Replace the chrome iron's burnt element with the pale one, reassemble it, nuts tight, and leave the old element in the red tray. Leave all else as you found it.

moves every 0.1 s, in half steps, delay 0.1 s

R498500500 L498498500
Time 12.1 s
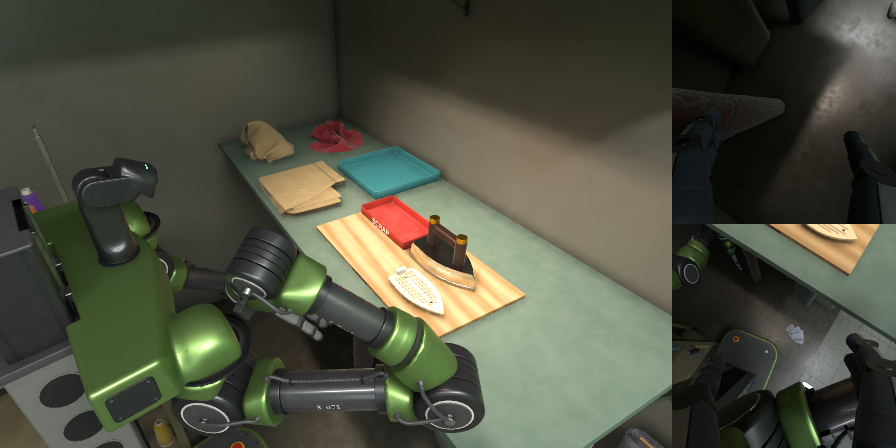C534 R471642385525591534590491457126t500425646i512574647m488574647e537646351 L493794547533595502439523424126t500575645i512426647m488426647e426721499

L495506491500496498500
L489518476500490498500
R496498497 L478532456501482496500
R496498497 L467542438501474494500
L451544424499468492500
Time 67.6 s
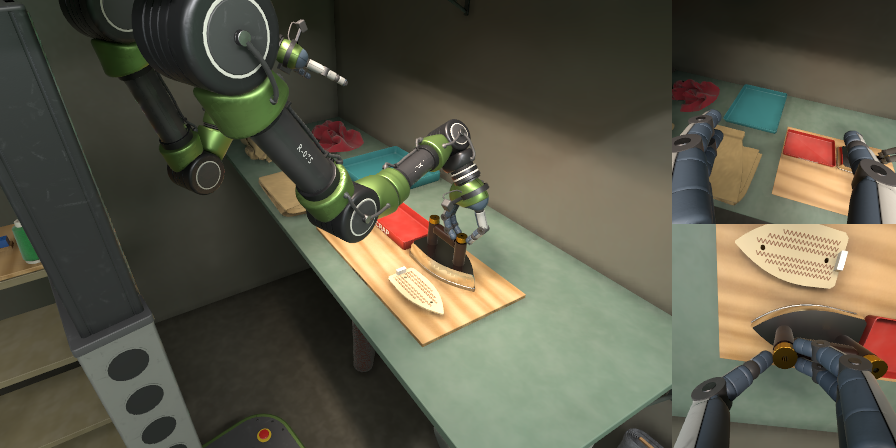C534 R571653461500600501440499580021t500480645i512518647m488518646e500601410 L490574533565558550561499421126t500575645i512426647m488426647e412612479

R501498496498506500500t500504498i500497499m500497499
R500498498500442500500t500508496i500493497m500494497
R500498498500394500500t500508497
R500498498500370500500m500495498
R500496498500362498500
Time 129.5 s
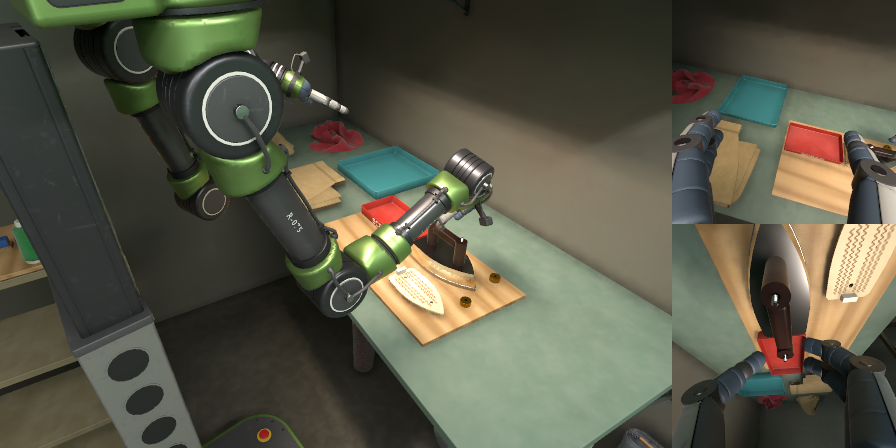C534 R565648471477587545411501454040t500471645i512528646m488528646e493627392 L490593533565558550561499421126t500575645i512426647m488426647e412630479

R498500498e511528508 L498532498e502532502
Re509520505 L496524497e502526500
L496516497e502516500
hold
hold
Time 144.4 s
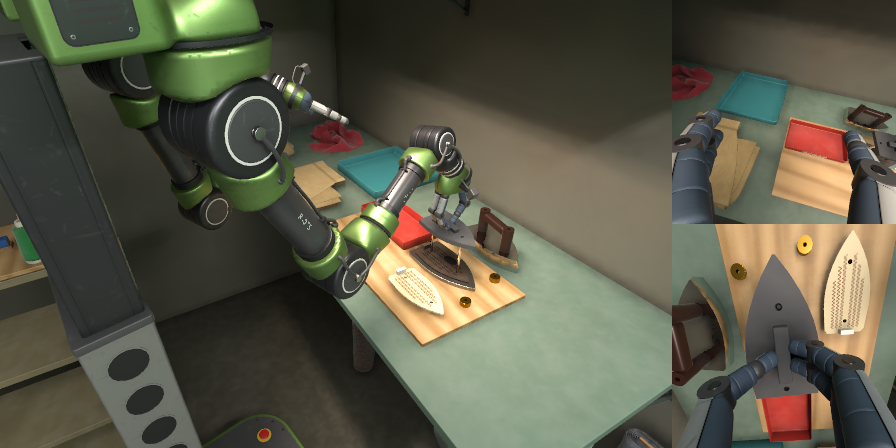C534 R564649472500600499412500453010t500486644i512512646m488512646e495629406 L490599533565558550561499421126t500575645i512426647m488426647e412637480

R459464514
R427474528500498502500
R395484539
R380490547500496502500
R371504550498496502500
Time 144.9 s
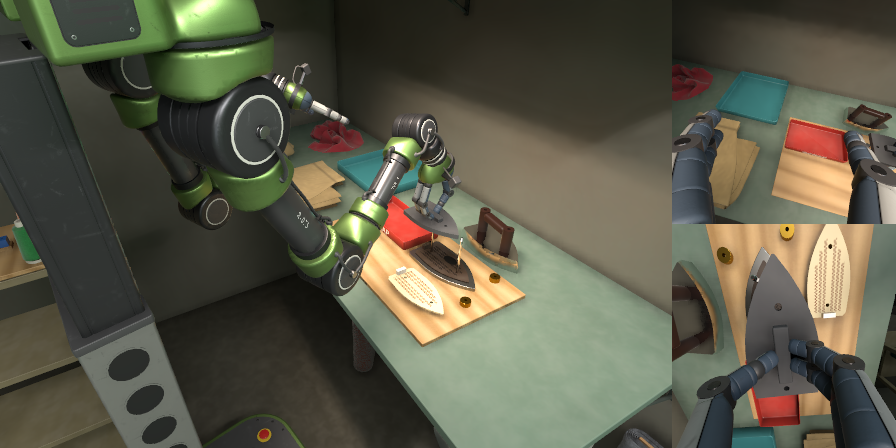C534 R552645477499600499412499452010t500486644i512512646m488512646e492629408 L490599533565558550561499421126t500575645i512426647m488426647e412637480

R374522548
R384548544497500504500
R401574538
R425598529499502504500
R446614520500502502500
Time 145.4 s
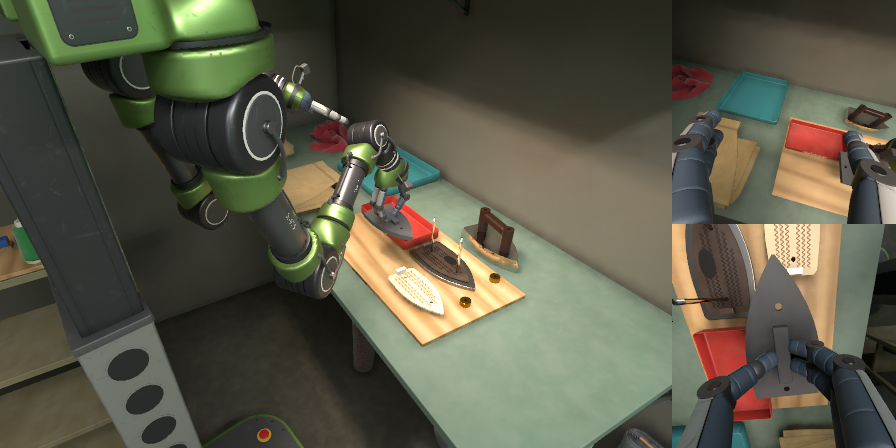C534 R528655487498600497413497451010t500486644i512512646m488512646e481632408 L490599533565558550561499421126t500575645i512426647m488426647e412637480

R466612509
R481600503500504500500
R492572499
R496548497502502500500t500521491i500483492m500482492
R499522496t500507498i500494498m500494498
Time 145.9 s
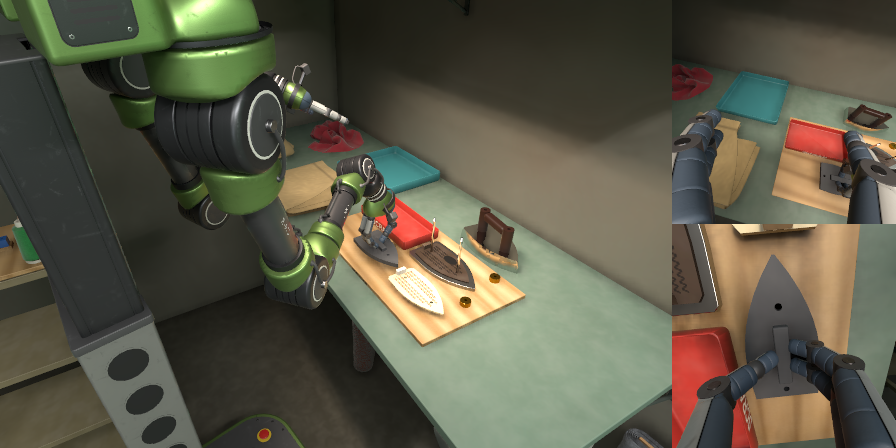C534 R522677490497600497412496453010t500486644i512512646m488512646e477635404 L490599533565558550561499421126t500575645i512426647m488426647e412637480

R499506496t500499500i500501500m500501500
Rt500498500i500502500m500502500
Rt500497499i500503499m500503499
Rt500497499i500504499m500504499
R500500498t500493500i500508500m500508500
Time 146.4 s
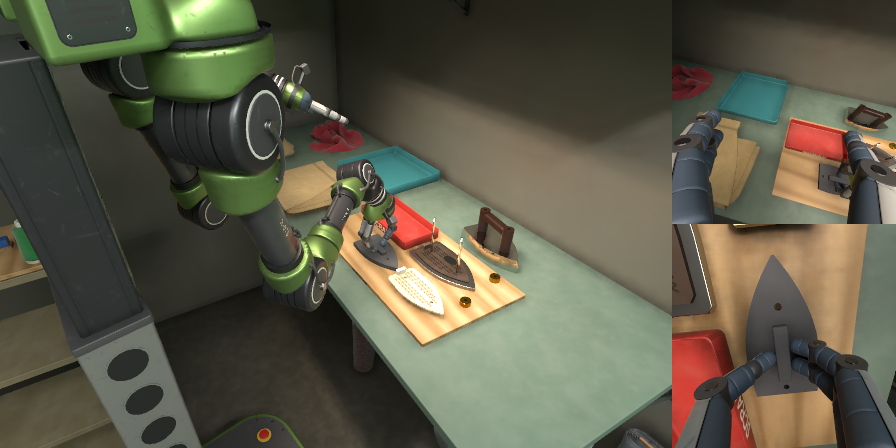C534 R522678489497600498412496453016t500482644i512515646m488515646e476635403 L490599533565558550561499421126t500575645i512426647m488426647e412637480

Rt500495501
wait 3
Rt500499500
hold
hold
R498476498t500491500i500509500m500509500
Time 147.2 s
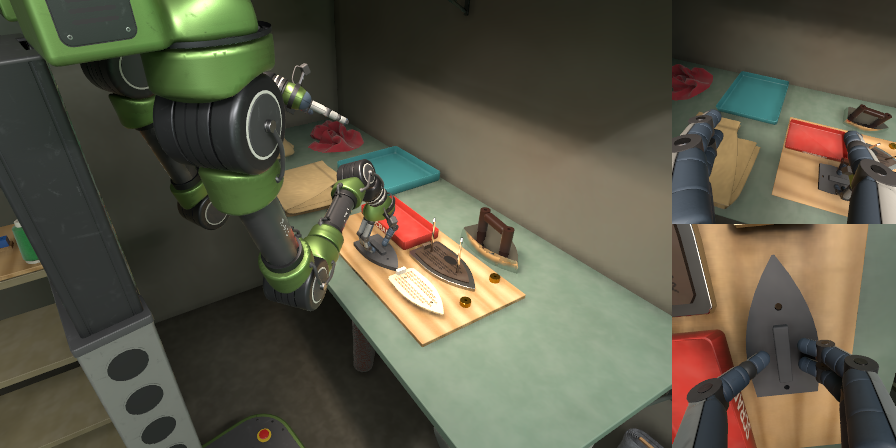C534 R522678490497600498412496453030t500476645i512523646m488523646e476635403 L490599533565558550561499421126t500575645i512426647m488426647e412637480

R501450496t500483500i500517500m500517500
R507416495500498500500t500480500i500521500m500521500
R516394490500496500500
R531384484500496498500
R550386477502496498500
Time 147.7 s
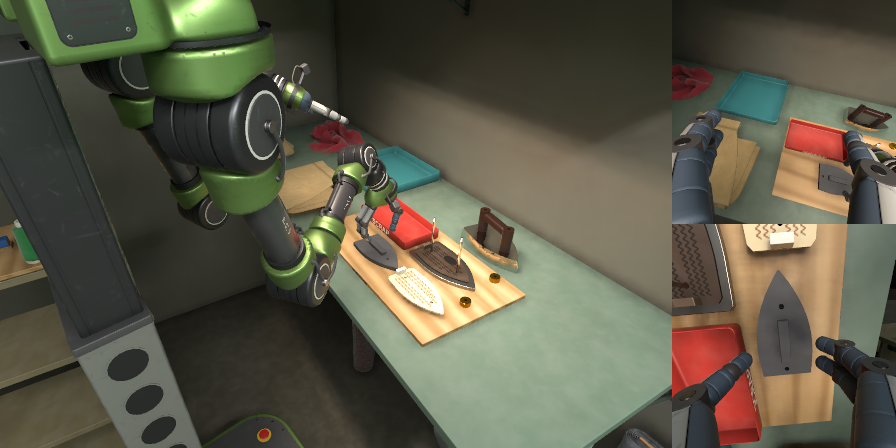C534 R524665489497600498412496452070t500456645i512543646m488543647e478634405 L490599533565558550561499421126t500575645i512426647m488426647e412637480

R574404466
R593424459
R608452453500502498500
R616472452501502496500
R618492451503502496500
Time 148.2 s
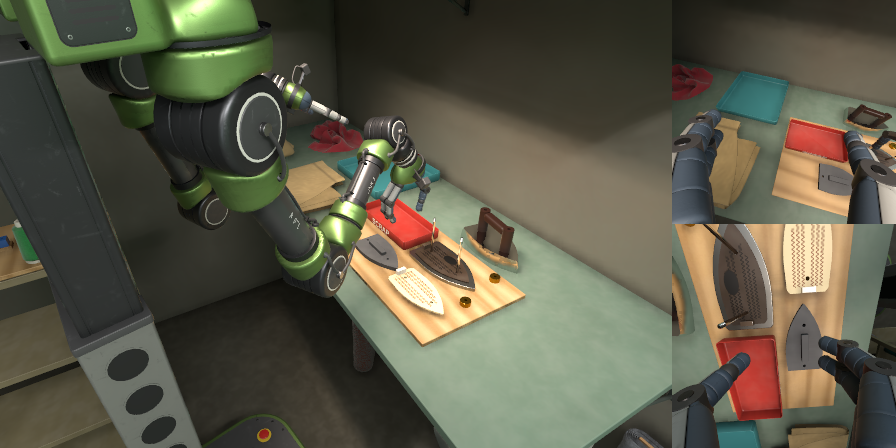C534 R542648482498600499413498451074t500454645i512545646m488545647e485631408 L490599533565558550561499421126t500575645i512426647m488426647e412637480

R615502450503502496500
R597506458502504498500
R574508466
R543504480500502498500
hold
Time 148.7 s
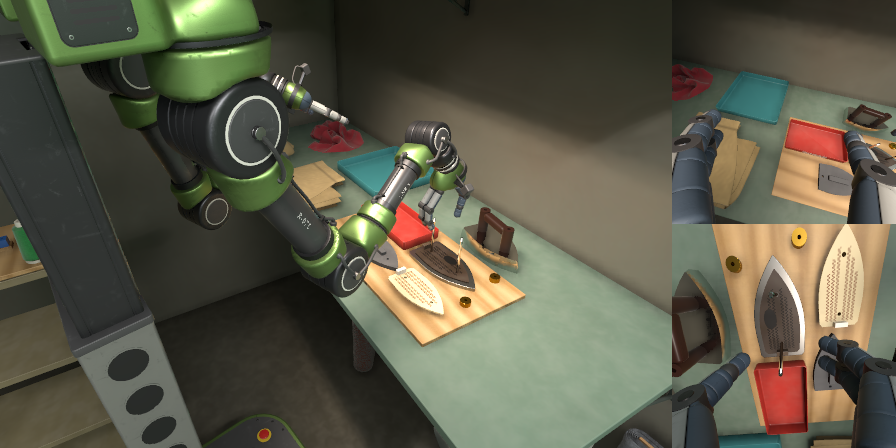C534 R563648473499600500412499453074t500454645i512545646m488545647e494629407 L490599533565558550561499421126t500575645i512426647m488426647e412637480

hold
hold
hold
R498518498
R500538498
R498560498
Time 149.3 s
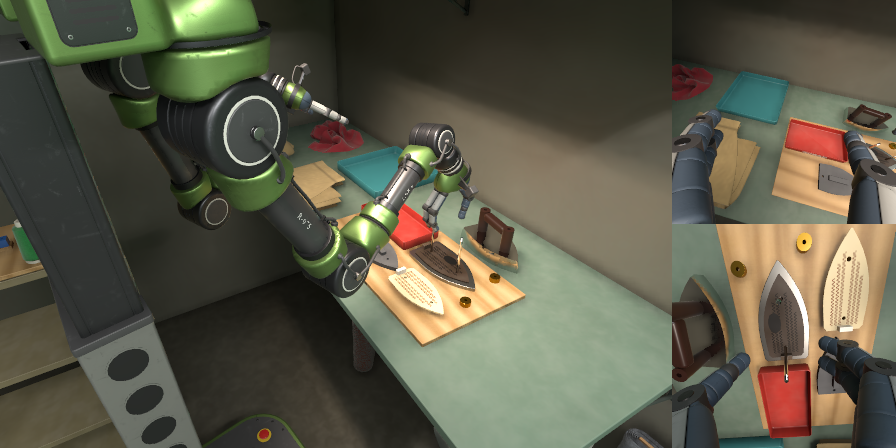C534 R564650473500600500412500453074t500454645i512545646m488545647e495629406 L490599533565558550561499421126t500575645i512426647m488426647e412637480

R498570498
R498576498
R498574498
R498570498500500498500
R498568498
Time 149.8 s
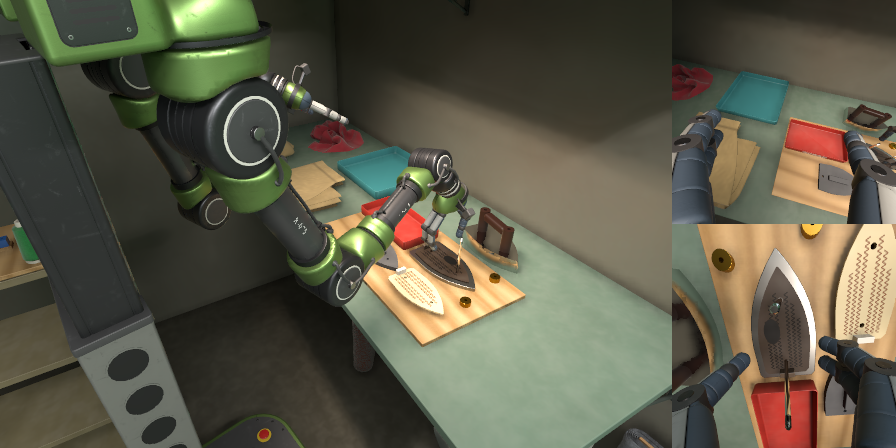C534 R564665473500600500412500453074t500454645i512545646m488545647e492631403 L490599533565558550561499421126t500575645i512426647m488426647e412637480

R498562498
R498556498
R498546498
R498534498
R500518498
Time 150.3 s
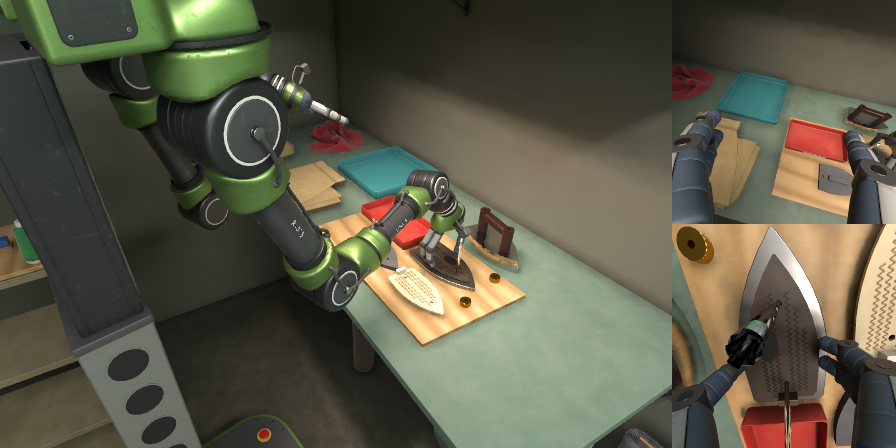C534 R564678473500600500412500453074t500454645i512545646m488545647e490632401 L490599533565558550561499421126t500575645i512426647m488426647e412637480

R498508498
hold
hold
Rt500509500i500491500m500491500
Rt500512500i500488500m500488500
Rt500512500i500500501m500488500
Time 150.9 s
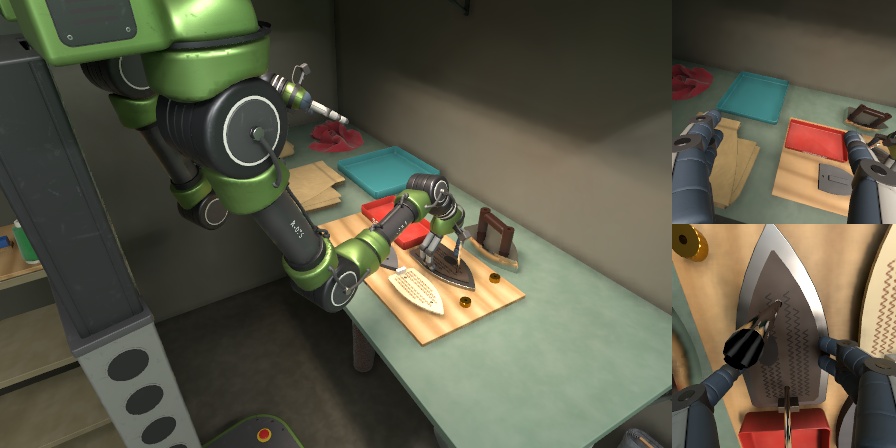C534 R564679473500600500412500453069t500457645i512543646m488544646e490633401 L490599533565558550561499421126t500575645i512426647m488426647e412637480

Rt500501500i500503500m500489500
R500504498t500510499i500493500m500493500
Rt500520496i500485498m500485498
Rt500528492i500478496m500478496
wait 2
R498500498t500528493
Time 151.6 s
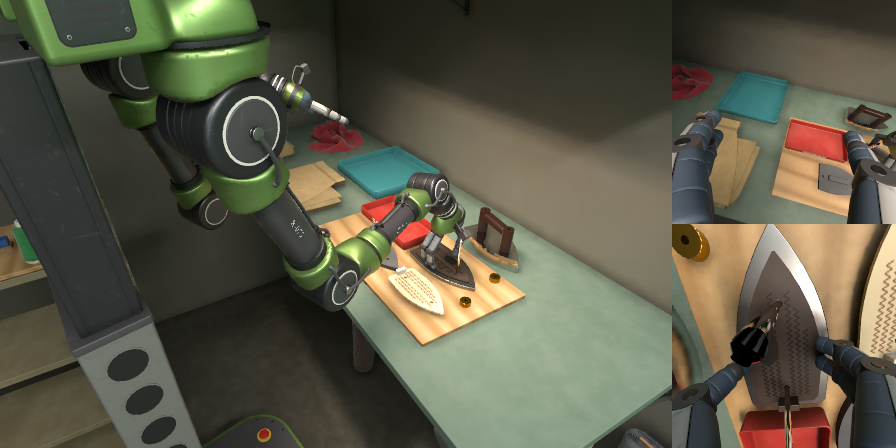C534 R564679473500600500412500453063t500461645i512540646m488541647e490632401 L490599533565558550561499421126t500575645i512426647m488426647e412637480

R498494498
R498490498
R498486498
R498486498
hold
hold
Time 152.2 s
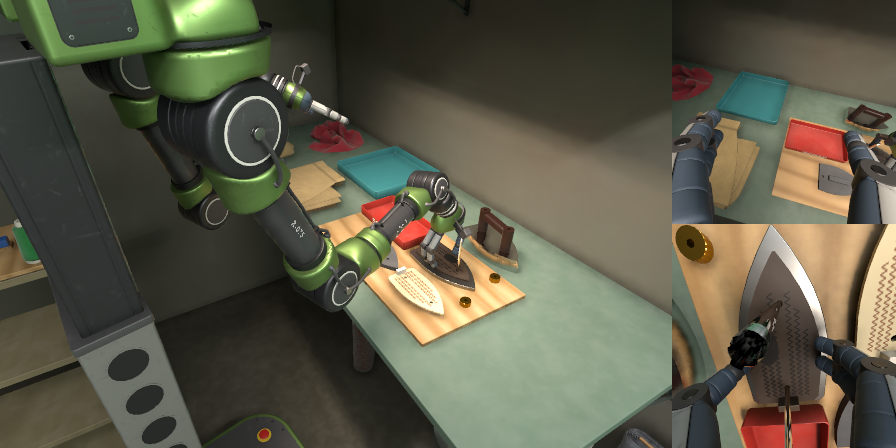C534 R564677473500600500412500453063t500461645i512540647m488541647e490632401 L490599533565558550561499421126t500575645i512426647m488426647e412637480

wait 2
R498492498
R498486498
R498482498
R498480498
R498480498
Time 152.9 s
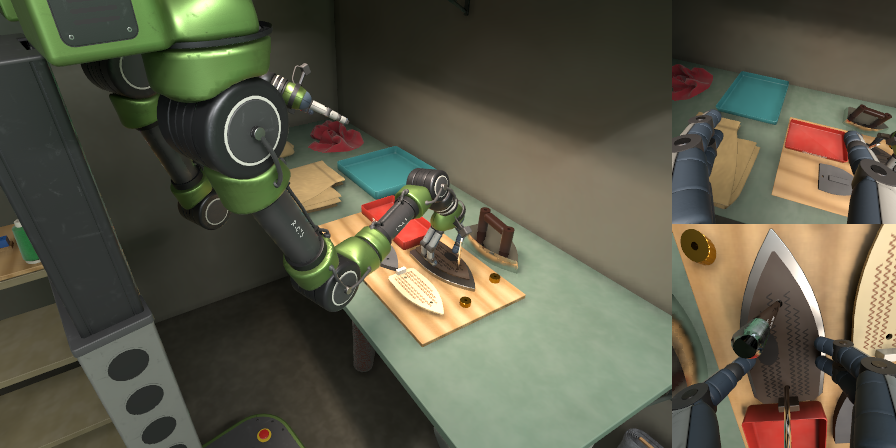C534 R564675473500600500412500453063t500461645i512540647m488541647e490632401 L490599533565558550561499421126t500575645i512426647m488426647e412637480

R498482498
R498482498
R500480498
R500480498
R498480498
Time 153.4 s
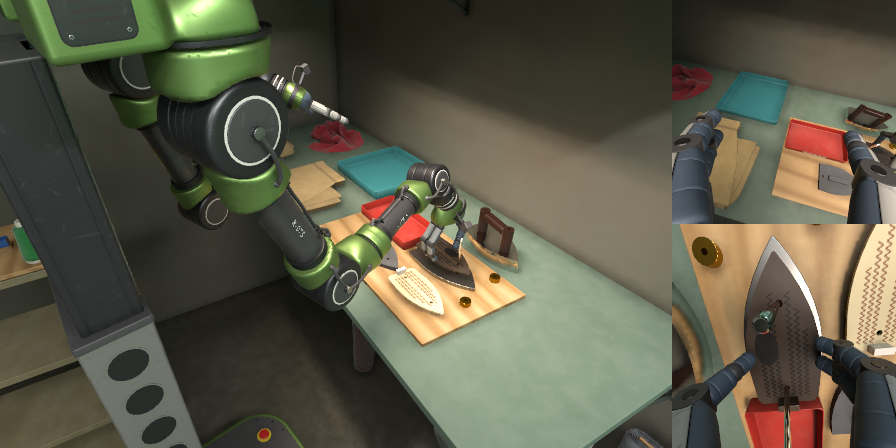C534 R564672473500600500412500453063t500461645i512540647m488541647e491632402 L490599533565558550561499421126t500575645i512426647m488426647e412637480

R498480498
R498480498
R498480498
R498480498
R498482500
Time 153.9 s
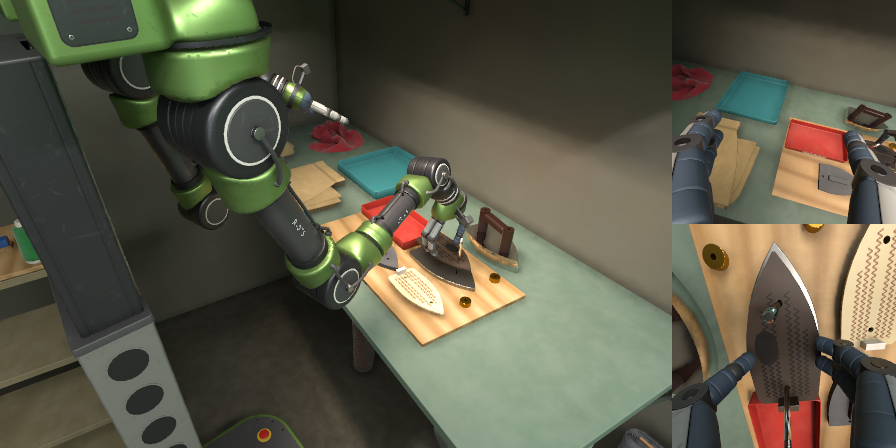C534 R564668473501600500412500453063t500461645i512540647m488541647e491632402 L490599533565558550561499421126t500575645i512426647m488426647e412637480

R500482500
R500480498
R498480498
R498480498
R498482498
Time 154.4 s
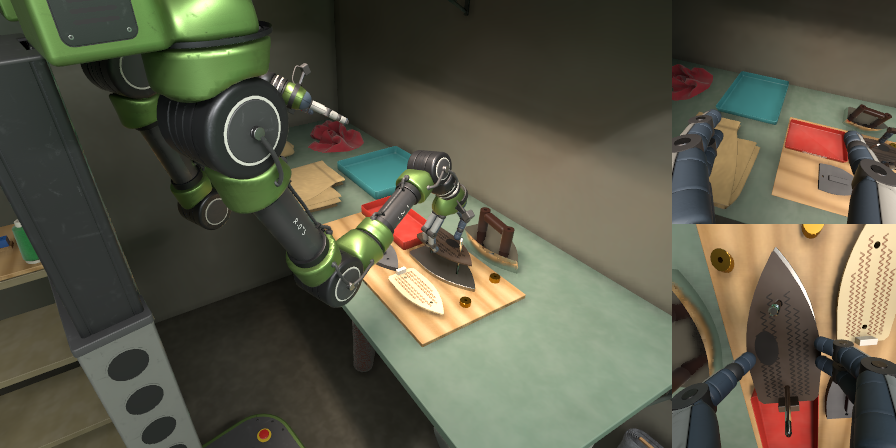C534 R564664473501600500412500453063t500461645i512540647m488541647e492631403 L490599533565558550561499421126t500575645i512426647m488426647e412637480

R498482498
R498482498
R498480498
R498480498
R498480498
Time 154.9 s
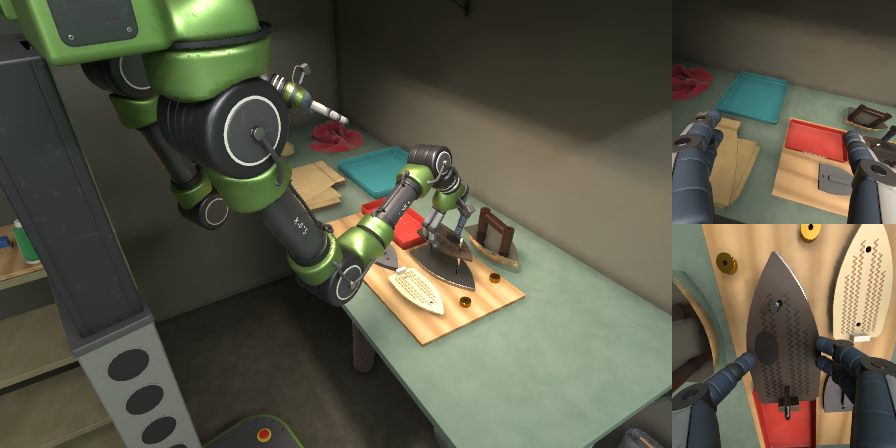C534 R564661473500600500412500453063t500461645i512540647m488541647e492631403 L490599533565558550561499421126t500575645i512426647m488426647e412637480

R498482498
R498482498
R500480498
R500480498
R500480498
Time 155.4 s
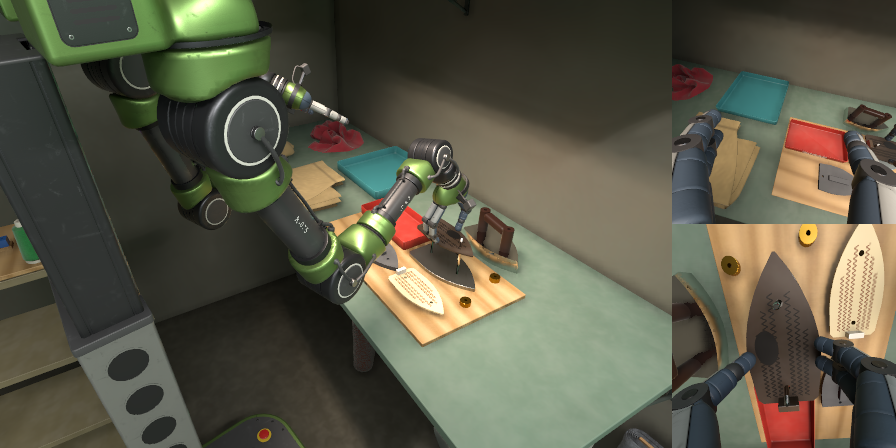C534 R564657473500600500412500453063t500461645i512540647m488541647e493631404 L490599533565558550561499421126t500575645i512426647m488426647e412637480

R498480498
R498480498
R498482500
R498482500
hold
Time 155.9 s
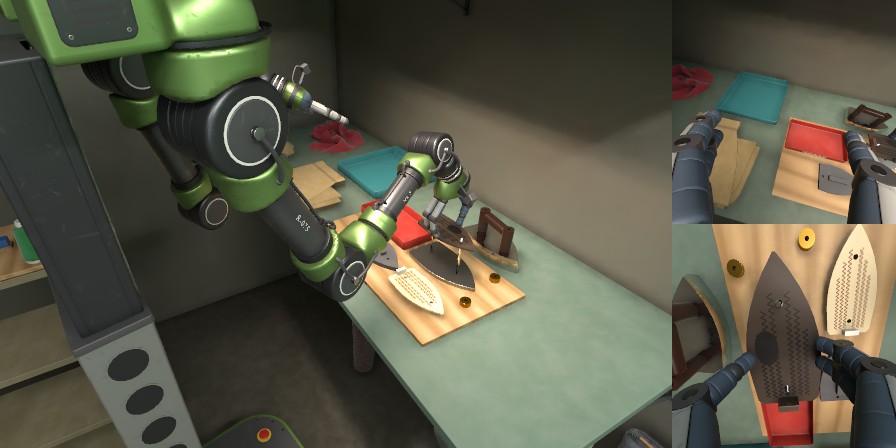C534 R564653473501600500412500453063t500461645i512540647m488541647e494630405 L490599533565558550561499421126t500575645i512426647m488426647e412637480

R498492498
hold
hold
R498492498
R498486498
R498480502
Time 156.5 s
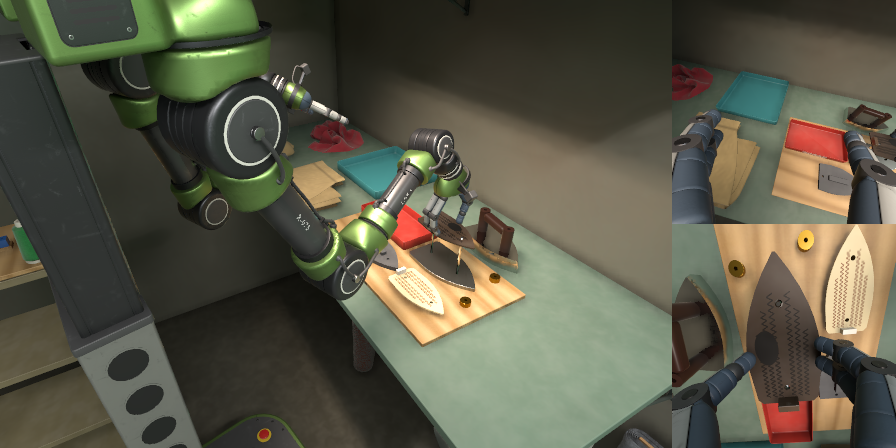C534 R564652473500600500412500453063t500461645i512540647m488541647e494630406 L490599533565558550561499421126t500575645i512426647m488426647e412637480

R492476511500498500500
R480476538500496500500
R466478566500494500500
R454480594500494500500
R445482611498494500500
